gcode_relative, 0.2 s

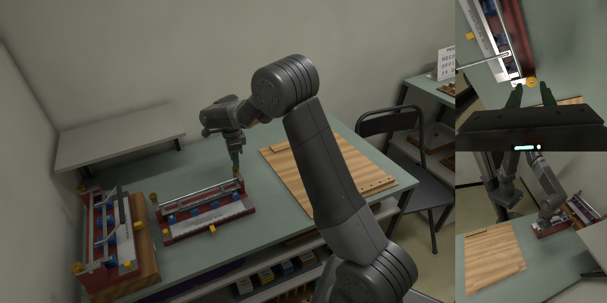R 573 -259 155, -1 0 -100, 69 -73 0, 36. Base. Camera 107 386 851, 47 -62 -63, -84 -54 -10

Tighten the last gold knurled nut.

G91 G1 X-2.4 Y0.7 Z41.0 A0.0 B0.0 C10.9 S36.0
